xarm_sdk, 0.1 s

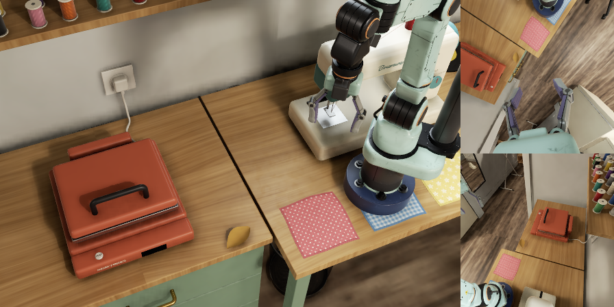R 263 -110 467, 1 -1 -100, -6 100 -1, 61. Camera 913 -33 1143, -59 -24 -77, -38 92 0
arm.set_servo_cartesian([263.0, -109.8, 466.7, -179.6, 0.8, -176.3])
arm.set_gripper_position(561)

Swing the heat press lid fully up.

arm.set_servo_cartesian([279.5, -160.3, 435.7, -176.8, 1.9, -165.7])
arm.set_gripper_position(340)
